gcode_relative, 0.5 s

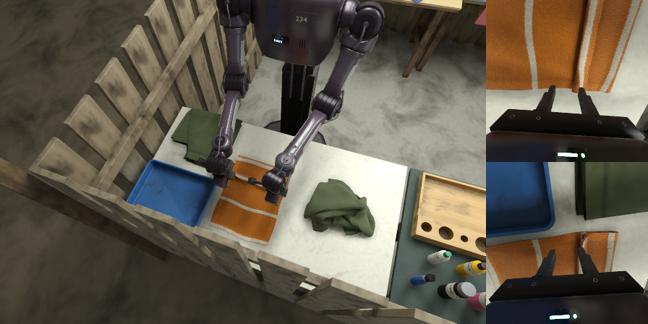R 541 -129 69, -16 0 -99, -99 1 16, 44. L 542 85 69, -16 0 -99, -99 0 16, 44. Base. Camera 951 208 1211, -39 -24 -89, -35 93 -9

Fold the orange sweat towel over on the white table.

T1 G91 G1 X10.2 Y0.4 Z25.8 A-0.1 B-8.7 C-0.1 S44.2
T2 G91 G1 X10.5 Y0.0 Z26.0 A-0.1 B-8.3 C0.0 S44.4
